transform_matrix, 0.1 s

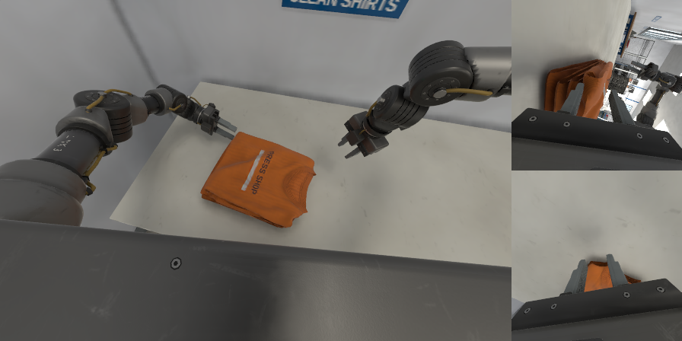R 493 -255 172, 18 10 -98, -87 -45 -21, 36. L 595 142 97, -27 -91 -31, -9 -30 95, 47. Base. Head 5 60. Camera 117 6 642, 50 4 -87, 9 -100 0
right matrix: 0.462 -0.868 0.181 0.493 -0.887 -0.451 0.100 -0.255 -0.005 -0.207 -0.978 0.172; gripper: 0.036
left matrix: 0.959 -0.090 -0.270 0.595 -0.285 -0.298 -0.911 0.142 0.002 0.950 -0.311 0.097; gripper: 0.047
base: 0.000 0.000 0.000
head: 0.088 1.046

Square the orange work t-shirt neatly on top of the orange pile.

left matrix: 0.959 -0.090 -0.270 0.594 -0.284 -0.298 -0.911 0.137 0.002 0.950 -0.311 0.097
head: 0.087 1.046
